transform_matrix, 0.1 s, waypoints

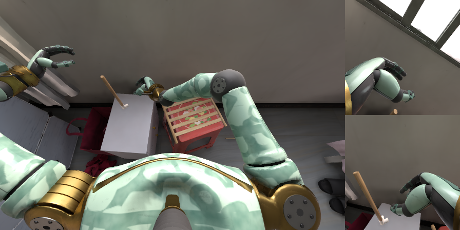R 461 158 651, 6 78 -62, 100 -8 0, 19, tips 13 17 104, 13 61 105, 5 36 62. L 470 337 816, 33 -92 -21, -94 -34 0, 36, tips 12 -15 104, 18 -64 105, 4 -64 105. Head 0 66. Camera 115 4 1151, 40 0 -92, 0 -100 0
right matrix: 0.051 0.997 0.064 0.461 0.615 -0.082 0.784 0.158 0.786 -0.001 -0.618 0.651; gripper: 0.019; thumb: 0.013 0.017 0.104; index: 0.013 0.061 0.105; middle: 0.005 0.036 0.062
left matrix: 0.071 -0.940 0.333 0.470 -0.199 -0.340 -0.919 0.337 0.977 -0.001 -0.211 0.816; gripper: 0.036; thumb: 0.012 -0.015 0.104; index: 0.018 -0.064 0.105; middle: 0.004 -0.064 0.105
head: 0.000 1.152

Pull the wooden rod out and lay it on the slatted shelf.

right matrix: 0.057 0.996 0.075 0.461 0.609 -0.094 0.787 0.158 0.791 0.001 -0.612 0.611; index: 0.012 0.061 0.105; middle: 0.006 0.036 0.062
left matrix: 0.071 -0.940 0.334 0.470 -0.199 -0.341 -0.919 0.337 0.977 -0.001 -0.211 0.776; middle: 0.004 -0.065 0.105
head: 0.008 1.152
